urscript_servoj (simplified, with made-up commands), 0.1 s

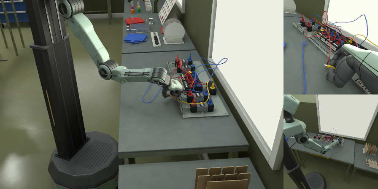R joints 8 29 75 41 -96 -46, 647 74 28, -25 20 -95, 62 79 0, 0, tips 22 42 128, 24 68 131, 8 53 80, -13 50 71. Torso joints 635. Base. Camera 1142 -1300 906, -38 77 -51, 91 42 -4
servoj([0.1402, 0.5039, 1.3161, 0.7136, -1.6809, -0.8021])
rq_move(255)
set_thumb([0.022, 0.042, 0.128])
set_index([0.024, 0.068, 0.131])
set_middle([0.008, 0.053, 0.080])
set_ring([-0.013, 0.050, 0.071])
set_torso([0.635])
set_base([0.000, 0.000, 0.0000])

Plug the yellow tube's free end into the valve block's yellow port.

servoj([0.1399, 0.5034, 1.3216, 0.7135, -1.6840, -0.7988])
rq_move(254)
set_thumb([0.023, 0.045, 0.127])
set_index([0.025, 0.064, 0.129])
set_middle([0.008, 0.052, 0.080])
set_base([0.000, 0.000, -0.0004])
